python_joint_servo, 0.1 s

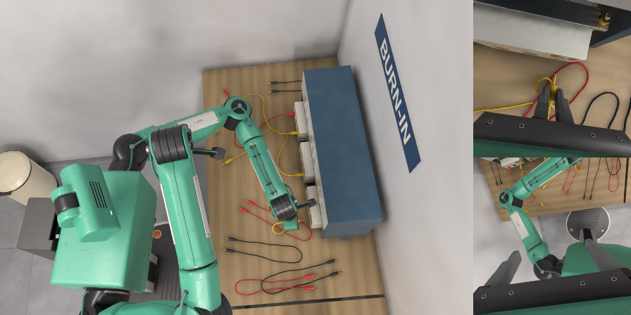R joints 128 -1 -60 83 -53 103 -83, 314 147 650, -3 26 -97, 11 -96 -26, 110. L joints 68 36 -86 100 58 -80 74, 609 149 45, 23 2 -97, 13 -99 1, 11. Torso joints 707. Base. Camera 529 -247 1611, -9 38 -92, 100 5 -8
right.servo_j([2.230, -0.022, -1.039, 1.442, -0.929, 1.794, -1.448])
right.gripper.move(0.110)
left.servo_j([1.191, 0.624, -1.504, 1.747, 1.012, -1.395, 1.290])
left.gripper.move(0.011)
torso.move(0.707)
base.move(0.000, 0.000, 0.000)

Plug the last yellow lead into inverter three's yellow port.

right.servo_j([2.230, -0.021, -1.039, 1.443, -0.929, 1.793, -1.448])
left.servo_j([1.188, 0.622, -1.503, 1.729, 1.009, -1.380, 1.272])
left.gripper.move(0.000)
